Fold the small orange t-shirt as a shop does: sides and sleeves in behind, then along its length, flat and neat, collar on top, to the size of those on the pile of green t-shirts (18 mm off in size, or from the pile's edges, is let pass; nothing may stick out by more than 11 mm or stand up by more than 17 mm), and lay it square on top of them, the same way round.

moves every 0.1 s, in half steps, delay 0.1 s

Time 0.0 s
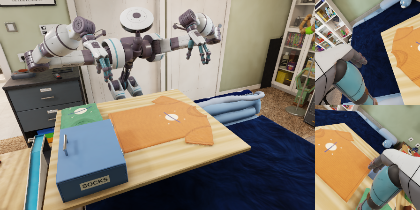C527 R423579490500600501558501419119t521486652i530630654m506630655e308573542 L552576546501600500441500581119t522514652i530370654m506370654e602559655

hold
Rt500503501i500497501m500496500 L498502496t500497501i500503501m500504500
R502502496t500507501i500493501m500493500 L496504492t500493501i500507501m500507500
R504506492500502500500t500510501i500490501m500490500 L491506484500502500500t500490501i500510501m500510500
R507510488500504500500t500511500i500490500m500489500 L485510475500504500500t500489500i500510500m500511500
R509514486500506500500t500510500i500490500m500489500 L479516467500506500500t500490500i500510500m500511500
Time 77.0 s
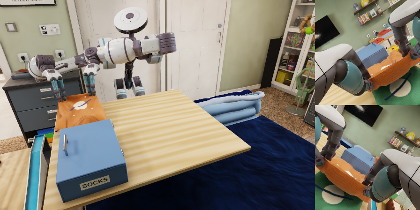C527 R369606478526590465546456423000t517544653i529561654m505564655e274610598 L401606492506590458475542587000t523454654i525432655m506435654e505553548

R491524516 L493522516498498498500
R496516510 L496516510
L498508504500500500500
L500502502
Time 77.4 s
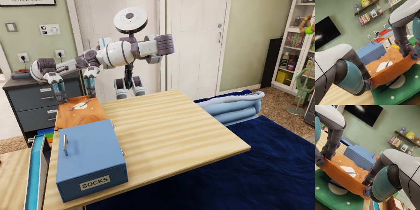C527 R367611481526590465546456423000t517544653i529561654m505564655e275616603 L400610495507590457475544586000t523454654i525432655m506435654e503555547

hold
R500500500
R500500500498500500500
hold
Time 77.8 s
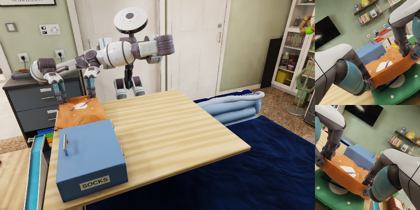C527 R367611481526590465546456423000t517544653i529561654m505564655e275616603 L400610495507590457475543587000t523454654i525432655m506435654e503556547

R498504504 L498504502
R496508510 L496508508
R493514514 L491514514
R491518516 L491518516e492504498
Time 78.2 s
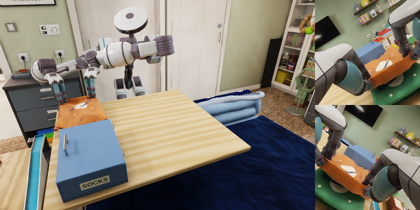C527 R367612482526589464546455423000t517544653i529561654m505564655e275618605 L399611496507590457475543587000t523454654i525432655m506435654e502556547

R489522518 L491522518e490504498
R491522518 L491522518
R491522518 L489524518e492548490
R491522518 L489522516e499558488
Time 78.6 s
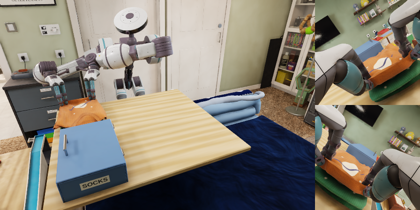C527 R365616486526589464546455423000t517544653i529561654m505564655e276623610 L397616500507590457475544587000t523454654i525432655m506435654e500558546

R491522514 L493520514500500502500e492536494
R491518512502500500500 L493516512e496518496
R496508508e500504510 L496508508e494504498
L498508504
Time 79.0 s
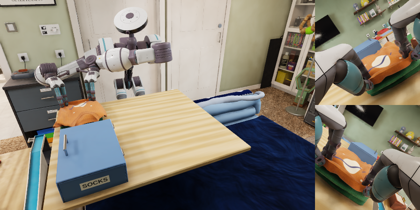C527 R363620489526589464546455423000t517544653i529561654m505564655e277627614 L396619503506590457475544586000t523454654i525432655m506435654e499566545

hold
hold
hold
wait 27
R498502498506500502500t507525490i500484493m501493496 L500498500504500500500t502474489i504520492m500504497
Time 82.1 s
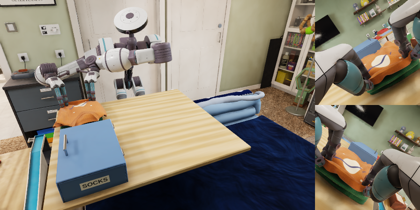C527 R363620489527589464546455423000t517544653i529561654m505564655e276627615 L396620503506590457475544586000t523454654i525432655m506435654e499566545

R498500498510500504500t505508496i501502499m501507499 L500496500508500502500t500492496i504504497m500492500
R500496498512500505500t504489500i499522501m501516500 L498494498512500505500t499513499i503485500m500483500
R500496500514500507500t502480501i498525501m500521500 L498494498514500505500t498521500i502479500m500478501
R500494500514500507500t502477501i498526499m500518500 L500494500514500507500t498523500i502477499m500480501
